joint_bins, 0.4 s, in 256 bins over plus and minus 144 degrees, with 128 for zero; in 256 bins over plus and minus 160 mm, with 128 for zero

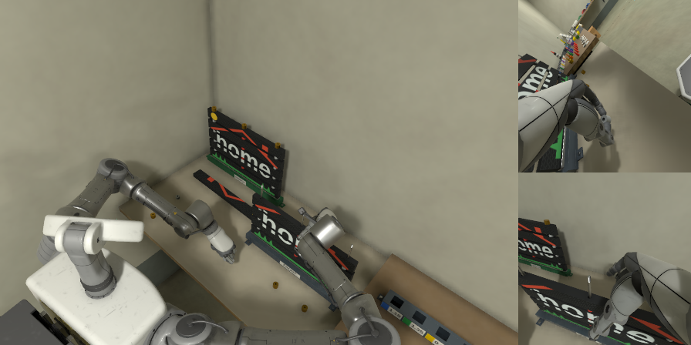R joints 77 82 -80 122 59 -41 93, 664 -241 282, 7 48 -87, 99 -13 1, 74, tips 9 -10 133, 16 112 134, 7 47 80, -11 44 71. L joints 63 48 -86 120 60 -38 -11, 521 18 36, 20 -3 -98, 13 99 0, 5, tips 17 -36 123, 18 -67 124, 7 -48 73, -11 -45 64. Torso joints 702. Base. Camera -131 -519 1270, 62 39 -68, 56 -83 4

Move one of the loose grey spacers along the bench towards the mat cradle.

128 128 128 128 128 128 128 182 128 128 128 128 128 128 128 128 128 128 128 128 128 128 128 128 128 128 128 0 128 128 128 128 128 128 128 128 128 128 128 128 128 128 128 128
